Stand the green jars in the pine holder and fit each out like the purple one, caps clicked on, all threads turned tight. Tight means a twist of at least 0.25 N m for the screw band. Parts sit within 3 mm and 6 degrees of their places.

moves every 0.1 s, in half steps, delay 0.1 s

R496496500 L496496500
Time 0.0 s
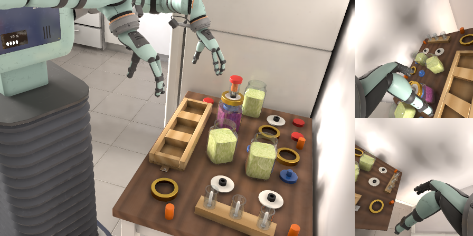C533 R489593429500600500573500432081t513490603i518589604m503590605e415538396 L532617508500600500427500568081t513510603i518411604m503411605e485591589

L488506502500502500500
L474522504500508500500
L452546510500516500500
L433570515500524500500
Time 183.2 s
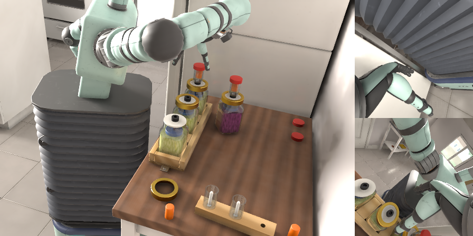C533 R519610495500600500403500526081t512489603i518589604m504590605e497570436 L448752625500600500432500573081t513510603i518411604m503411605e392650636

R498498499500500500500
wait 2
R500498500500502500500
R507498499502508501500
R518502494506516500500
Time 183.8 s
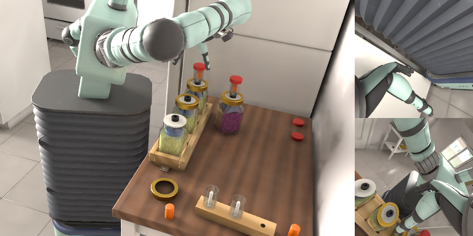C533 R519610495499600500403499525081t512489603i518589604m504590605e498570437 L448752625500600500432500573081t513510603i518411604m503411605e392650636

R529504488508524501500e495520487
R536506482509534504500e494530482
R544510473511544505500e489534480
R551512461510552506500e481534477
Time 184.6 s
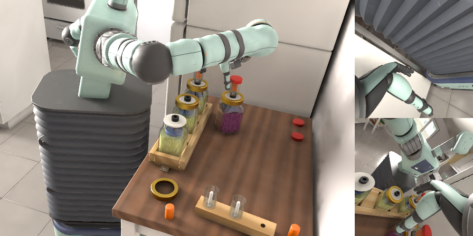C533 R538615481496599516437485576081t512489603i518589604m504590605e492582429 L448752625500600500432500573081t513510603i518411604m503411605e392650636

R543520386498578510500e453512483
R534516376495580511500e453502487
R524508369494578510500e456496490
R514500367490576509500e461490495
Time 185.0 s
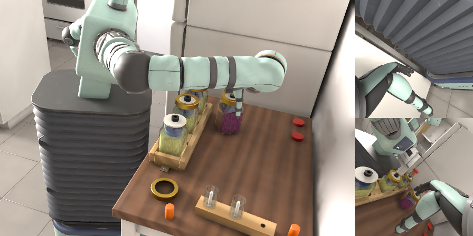C533 R547620460497598518485481597081t512489603i518589604m504590605e482585425 L448752625500600500432500573081t513510603i518411604m503411605e392650636

R504492372488572508500
R498484380486566507500
R495476392485558505500e480474507
R493472406486552503500e485472509
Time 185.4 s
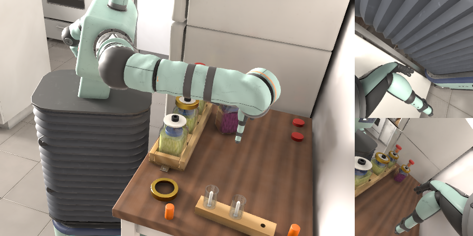C533 R550620431499599513541488591081t512489603i518589604m504590605e475582425 L448752625500600500432500573081t513510603i518411604m503411605e392650636

R495470418486546503500e491472511
R496470436489536500500e495478511
R496474453491528501500e499482508
R496480468491520501500
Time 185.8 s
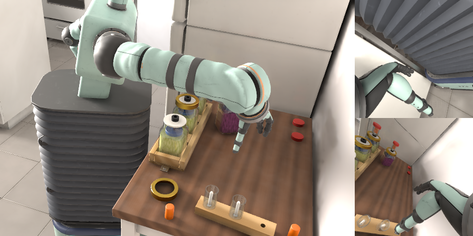C533 R549614409500600504573497568081t512489603i518589604m504590605e473577427 L448752625500600500432500573081t513510603i518411604m503411605e393650636

R499486482494512500500
R499492493
hold
hold
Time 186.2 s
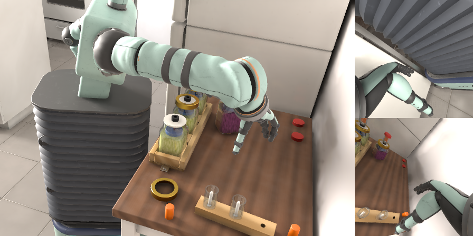C533 R549611404500600500580500560081t512489603i518589604m504590605e473575427 L448752625500600500432500573081t513510603i518411604m503411605e393650636

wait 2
R498494504
hold
R498494504
hold
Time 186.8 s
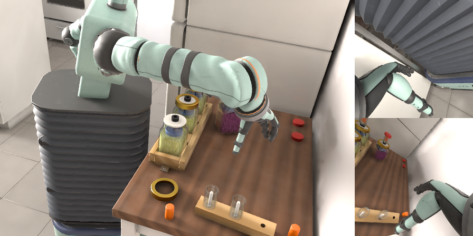C533 R549611404500600500580500560081t512489603i518589604m504590605e473575427 L448752625500600500432500573081t513510603i518411604m503411605e393650636

hold
R498514504500492500500t500504501i500499500m500499500
R497534503501480498500t500511501i500494501m500493500
R497560501501466498500t500516501i500488501m500488500
R498584499500454500500t500514501i500486501m500488500
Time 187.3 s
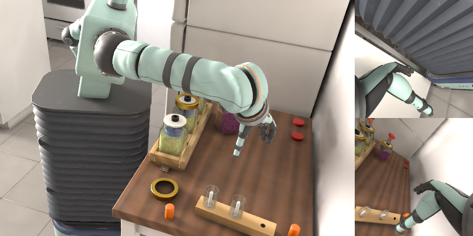C533 R549615404500600500575500566081t512493604i518587605m504588605e474578426 L448752625500600500432500573081t513510603i518411604m503411605e393650636

R500598500499448502500t500505500i500488500m500488500
R499598502499448502500t500505500i500496500m499495500
R500586504500454500500i500496500m499495500
R498570506500460500500i500499500m500499500
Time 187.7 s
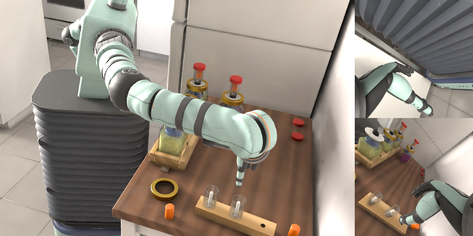C533 R549636403500600501546500589055t513505605i518572605m504574605e483597423 L448752625500600500432500573081t513510603i518411604m503411605e393650636

R498550504498470499500t501510500i500494500m500497500
R498532504498480499500t500502500i500499500m500499500
R497514501t501510499i500494499m500495499
R497500501t500496500i500502500m500499500
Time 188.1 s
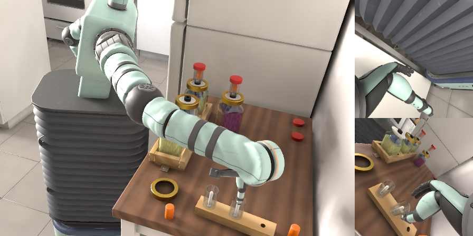C533 R549649404500600501523499597046t513512605i518569606m503572605e490604424 L448752625500600500432500573081t513510603i518411604m503411605e393650636

Ri500502500
hold
R497498501
R499506502
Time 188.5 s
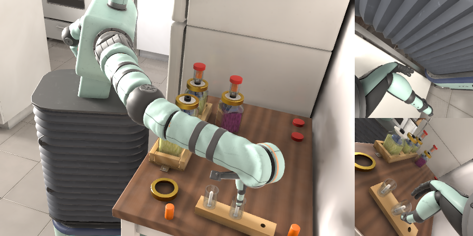C533 R549650404500600500523500597048t513509605i518570605m503571605e490605424 L448752625500600500432500573081t513510603i518411604m503411605e393650636

R499516502
R497520503
R497522503
R497520501
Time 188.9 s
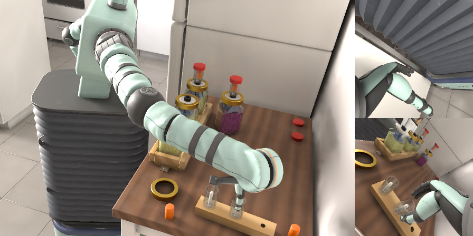C533 R549654404500600500523500597049t513508605i518570605m503571605e490607424 L448752625500600500432500573081t513510603i518411604m503411605e393650636

R499516502
R499508502
R497500501
hold
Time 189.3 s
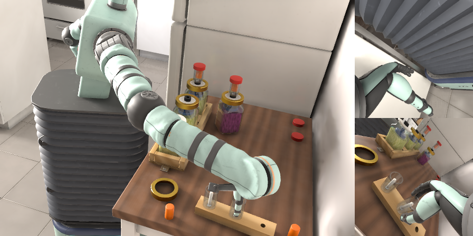C533 R549658404500600500523500597049t513508605i518570605m503571605e491609425 L448752625500600500432500573081t513510603i518411604m503411605e393650636

hold
Rt500503500i500497500m500497500
R499498502t500505500i500495500m500495500
R499496502m500495500
Rt500505500i500495500m500495500
